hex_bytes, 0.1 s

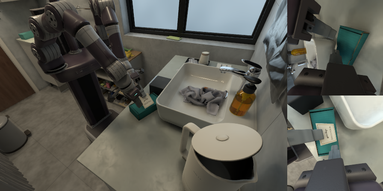R -57 467 488, 30 95 12, 62 -10 -78, 0. L -38 465 554, 49 61 -62, -38 79 48, 0. Base. Camera 559, -5 64 76, 100 7 0

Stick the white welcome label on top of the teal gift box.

82F80281F800800800FFF801866819800800800FFC800800800
